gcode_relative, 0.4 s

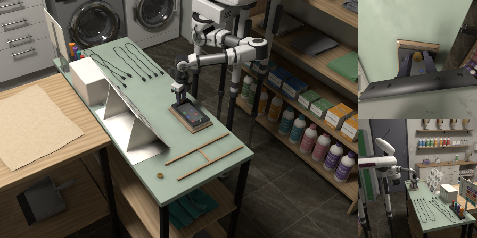R 544 156 55, 0 -1 -100, -98 -20 0, 32. Base. Camera 1572 1233 1287, -51 -54 -68, -74 68 2

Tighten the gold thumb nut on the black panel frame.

G91 G1 X0.0 Y0.0 Z0.0 A0.1 B0.0 C0.4 S0.0
